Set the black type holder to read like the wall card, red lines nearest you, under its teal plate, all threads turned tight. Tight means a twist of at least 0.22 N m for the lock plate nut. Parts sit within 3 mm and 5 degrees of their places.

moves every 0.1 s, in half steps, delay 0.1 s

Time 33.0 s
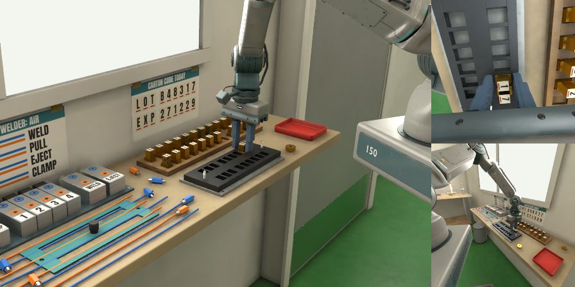C521 R520632582499600500419499558029e534509523

R487444495
R463454487
R431474482500500498500
R405490477e480536463
R392498471
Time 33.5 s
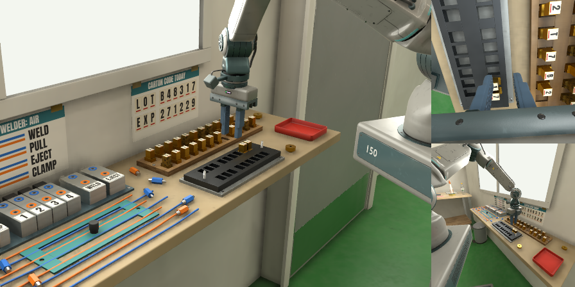C521 R510622579499600500419500558029e536505517

R390500470
R388500470
R388500472
R388502470
R390506470
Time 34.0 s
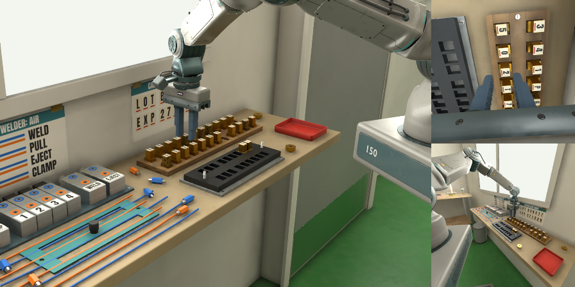C521 R482622572500600500419500558029e530517512

R403512473500500500500e479564506
R427514480
R457512490
R483504497
hold
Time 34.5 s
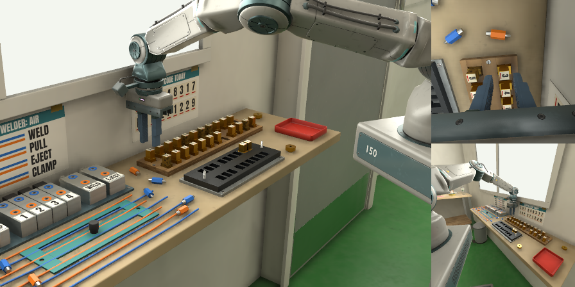C521 R463625567501600500419501558029e525531514

hold
R500500500
R500504500
R498518500
R498534500
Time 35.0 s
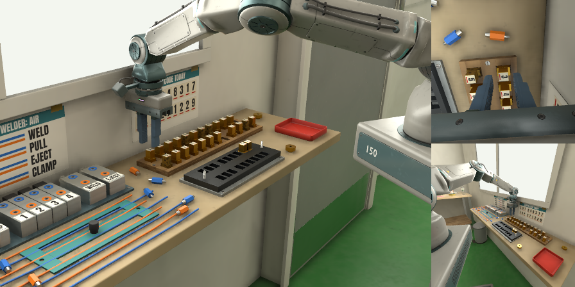C521 R463626567500600500419500558029e525531514

R498536500
R500526500
R500512502
hold
hold
